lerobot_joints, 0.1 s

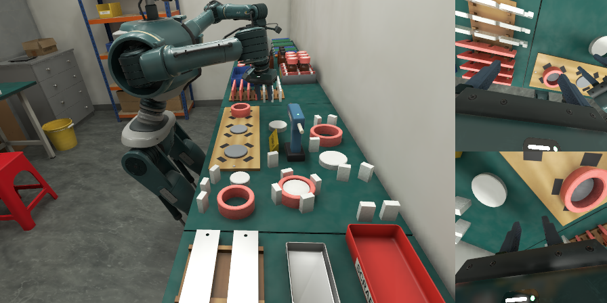R joints 97 -2 -102 91 90 -68 31, 391 132 108, 10 17 -98, -88 47 -1, 41. L joints 129 71 -121 121 -76 88 -133, 373 309 207, 2 -2 -100, 1 -100 2, 110. Torso joints 369. Base. Camera 387 -942 513, -14 84 -52, 99 11 -8
{"right_j1.pos": 96.7, "right_j2.pos": -2.3, "right_j3.pos": -102.4, "right_j4.pos": 90.7, "right_j5.pos": 89.9, "right_j6.pos": -67.7, "right_j7.pos": 31.5, "right_grip.pos": 37, "left_j1.pos": 129.2, "left_j2.pos": 70.7, "left_j3.pos": -120.7, "left_j4.pos": 120.5, "left_j5.pos": -76.2, "left_j6.pos": 88.4, "left_j7.pos": -133.1, "left_grip.pos": 100, "t1.pos": 369.4, "forward.pos": 0.0, "left.pos": 0.0, "turn_left.pos": 0.0}

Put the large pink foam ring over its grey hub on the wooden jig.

{"right_j1.pos": 94.7, "right_j2.pos": 2.3, "right_j3.pos": -101.5, "right_j4.pos": 84.5, "right_j5.pos": 91.8, "right_j6.pos": -68.4, "right_j7.pos": 16.8, "right_grip.pos": 43, "left_j1.pos": 129.1, "left_j2.pos": 70.7, "left_j3.pos": -120.8, "left_j4.pos": 120.5, "left_j5.pos": -76.3, "left_j6.pos": 88.4, "left_j7.pos": -133.1, "left_grip.pos": 100, "t1.pos": 369.8, "forward.pos": 0.1, "left.pos": 0.0, "turn_left.pos": 0.0}
